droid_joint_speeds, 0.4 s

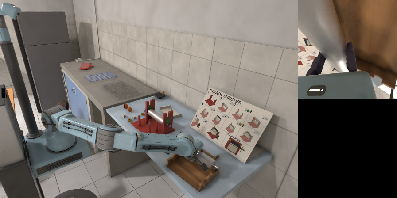R joints 74 81 68 53 -60 58 -149, 595 -530 49, 58 8 -81, -80 -10 -59, 49. Torso joints 516. Base. Camera -29 -1004 752, 51 74 -44, 82 -57 1

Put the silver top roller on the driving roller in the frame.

[0.02, -0.04, 0.09, 0.01, -0.10, 0.09, 0.03, 0.46, 0.001, 0.000, 0.000, 0.000]
